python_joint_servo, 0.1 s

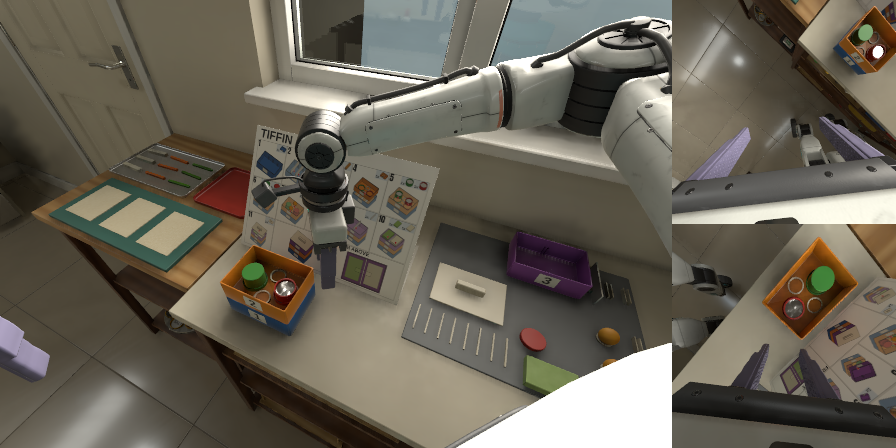R joints 102 34 -113 99 97 -72 -14, 468 -156 138, 1 1 -100, 97 -25 1, 55. L joints -29 130 41 121 -58 77 -129, 362 251 295, 0 0 -100, 0 -100 0, 128. Torso joints 392. Base. Head -24 44. Camera 145 -33 585, 66 -29 -70, -41 -91 0
right.servo_j([1.779, 0.599, -1.973, 1.733, 1.695, -1.257, -0.239])
right.gripper.move(0.055)
left.servo_j([-0.507, 2.269, 0.716, 2.119, -1.009, 1.338, -2.247])
left.gripper.move(0.128)
torso.move(0.392)
base.move(0.000, 0.000, 0.000)
head.move(-0.418, 0.769)

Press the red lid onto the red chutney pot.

right.servo_j([1.827, 0.753, -2.033, 1.880, 1.670, -1.246, -0.271])
left.servo_j([-0.505, 2.270, 0.717, 2.118, -1.007, 1.340, -2.247])
head.move(-0.416, 0.768)
